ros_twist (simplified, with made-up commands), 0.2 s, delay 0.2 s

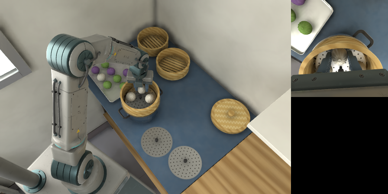R 509 58 115, 0 0 -100, 48 -88 0, 39. Camera 67 -350 1042, 38 34 -86, 59 -81 -5

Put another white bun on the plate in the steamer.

twist: {linear: {x: 0.000, y: 0.000, z: 0.000}, angular: {x: 0.00, y: 0.00, z: 0.00}}
gripper: {position: 0.054}
